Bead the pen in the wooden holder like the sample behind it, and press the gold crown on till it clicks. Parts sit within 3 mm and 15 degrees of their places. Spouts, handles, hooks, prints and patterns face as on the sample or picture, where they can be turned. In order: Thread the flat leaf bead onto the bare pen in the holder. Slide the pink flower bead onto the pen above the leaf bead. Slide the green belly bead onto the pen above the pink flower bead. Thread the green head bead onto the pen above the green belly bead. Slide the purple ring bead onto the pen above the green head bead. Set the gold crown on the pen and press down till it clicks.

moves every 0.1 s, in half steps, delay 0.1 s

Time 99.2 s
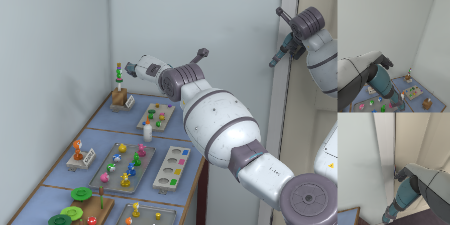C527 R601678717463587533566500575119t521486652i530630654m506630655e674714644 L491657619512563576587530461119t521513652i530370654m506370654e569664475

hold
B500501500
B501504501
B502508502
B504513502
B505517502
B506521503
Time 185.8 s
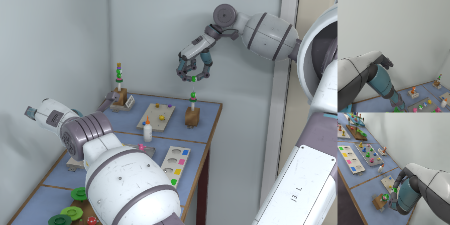C527 R521698709500600500403500475006t526538633i527574635m509556578e645672677 L438657548505563577590530469119t521513652i530370654m506370654e528663411

R500506498
R500506500
R500506500
R500504500
R500504500
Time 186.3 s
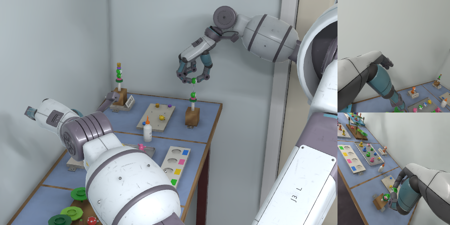C527 R521699709500600500403500475006t526538633i527574635m509556578e645672677 L438657548505563577590530469119t521513652i530370654m506370654e528663411

R500504500
hold
R500502500
R500502500
R500504500
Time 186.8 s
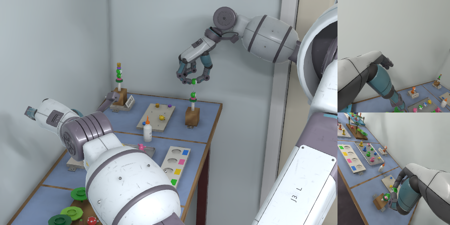C527 R521700709500600500403500475006t526538633i527574635m509556578e645672677 L438657548505563577590530469119t521513652i530370654m506370654e528663411

R500506500t501509496i501492496
R500496500
Rt500508497
hold
hold
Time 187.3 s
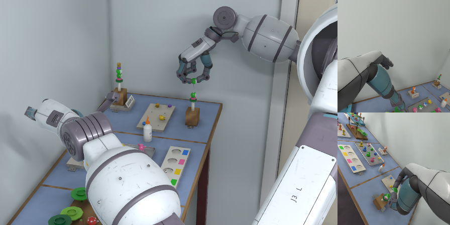C527 R521700709500600500403500475006t526538633i527574635m509556578e645672677 L438657548505563577590530469119t521513652i530370654m506370654e528663411

hold
R500498500
R500494500
R500492500
R500494500
R502498498502498500500
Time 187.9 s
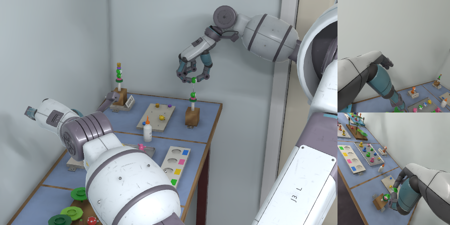C527 R521699709500600500403500475006t525538633i527574635m509556578e645672677 L438657548505563577590530469119t521513652i530370654m506370654e528663411

hold
R502502498
R502504500
hold
R500502500
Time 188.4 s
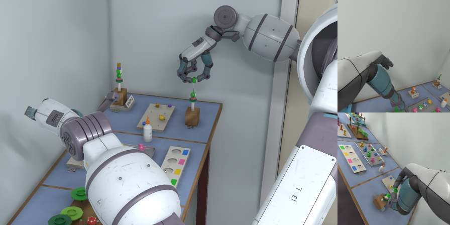C527 R522699709500600501403500474006t525538633i527574635m509556578e646672677 L438657548505563577590530469119t521513652i530370654m506370654e528663411

R500502500
R500504500
R500504500
R500504500
R500504500
